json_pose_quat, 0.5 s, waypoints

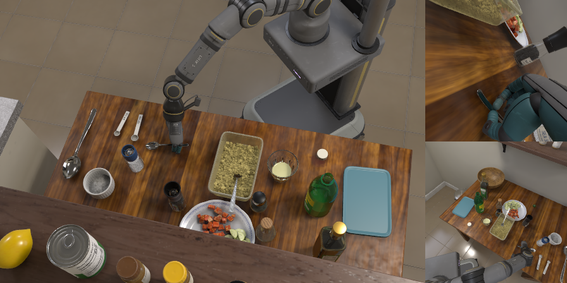R 647 109 -2, 17 -9 -98, 46 89 0, 0, tips 15 30 90, 16 46 91, 5 36 58. Camera 798 796 1398, -17 -41 -90, -86 51 -7
{"arm": {"position": [0.647, 0.109, -0.002], "rotation": [0.094, 0.233, 0.968, -0.022], "gripper": 0.000, "thumb": [0.015, 0.030, 0.090], "index": [0.016, 0.046, 0.091], "middle": [0.005, 0.036, 0.058]}}

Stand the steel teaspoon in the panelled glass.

{"arm": {"position": [0.647, 0.109, 0.031], "rotation": [0.076, 0.247, 0.966, -0.010], "thumb": [0.015, 0.032, 0.089], "index": [0.016, 0.043, 0.090]}}
